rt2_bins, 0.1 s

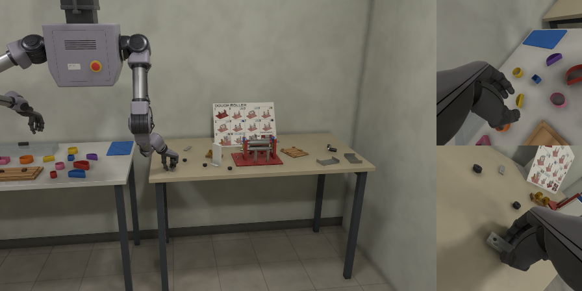R 222 -326 14, 1 -1 -100, 72 -70 1, 18, tips 15 31 124, 22 64 125, 5 63 125, -11 40 64, -27 38 58. L 318 385 231, 1 0 -100, -94 34 -1, 31, tips 15 -24 124, 23 -70 125, 5 -70 125, -13 -70 121, -33 -71 109. Base. Camera -1664 -385 822, 93 -11 -34, -12 -99 0

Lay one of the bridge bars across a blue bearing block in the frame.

0 128 128 129 128 128 128 247 128 128 128 128 127 128 128 127 128 128 128 126 128 128 127 128 128 128 128 128 128 173 128 128 128 128 128 128 128 128 128 128 128 128 128 128 128 128 128 128
